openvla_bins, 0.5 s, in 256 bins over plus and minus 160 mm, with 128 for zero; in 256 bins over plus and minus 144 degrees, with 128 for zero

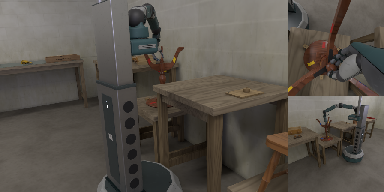R 144 -319 1941, 63 77 6, -74 58 34, 22, tips 15 29 124, 24 65 126, 7 69 125. Base. Camera 1154, -6 -96 -26

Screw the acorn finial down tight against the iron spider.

131 128 130 134 182 143 19 128 128 128 128 128 128 128 128 128 128 128 128
